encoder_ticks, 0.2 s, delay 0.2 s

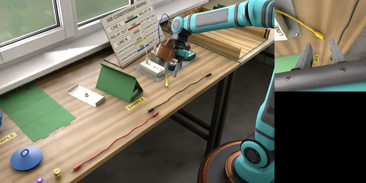R joints 14 -5 122 27 73 -118, 545 -23 62, -4 45 -89, -100 -7 1, 39. Base. Camera -52 1072 885, 47 -65 -60, -81 -58 0
2209,1997,3437,2352,2884,702,39,0,0,2048

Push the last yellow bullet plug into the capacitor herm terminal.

2242,2033,3457,2472,2936,596,39,0,0,2048
